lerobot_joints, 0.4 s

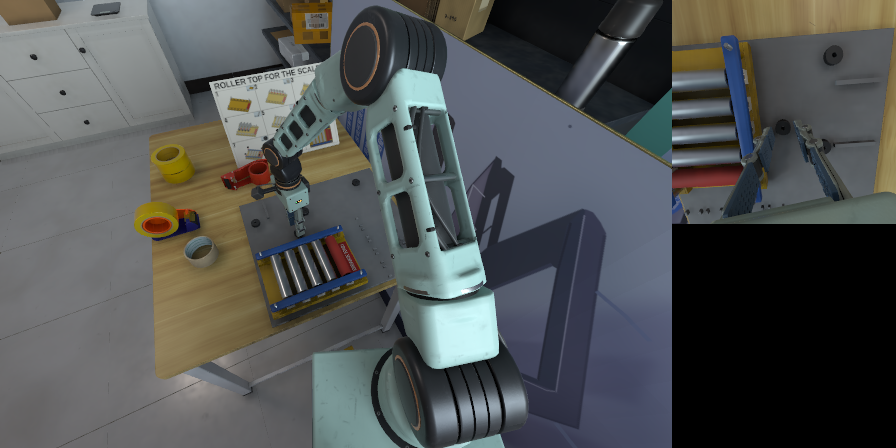R joints -7 50 25 98 -30 39 -73, 497 224 59, 0 1 -100, 86 51 0, 36. Torso joints 327. Camera -6 131 735, 59 -3 -80, -6 -100 0
{"j1.pos": -7.2, "j2.pos": 49.7, "j3.pos": 24.7, "j4.pos": 97.7, "j5.pos": -29.6, "j6.pos": 38.9, "j7.pos": -72.9, "grip.pos": 26, "t1.pos": 327.2}

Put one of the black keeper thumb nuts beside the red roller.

{"j1.pos": -7.1, "j2.pos": 50.7, "j3.pos": 24.0, "j4.pos": 97.9, "j5.pos": -30.2, "j6.pos": 37.6, "j7.pos": -72.8, "grip.pos": 26, "t1.pos": 327.1}
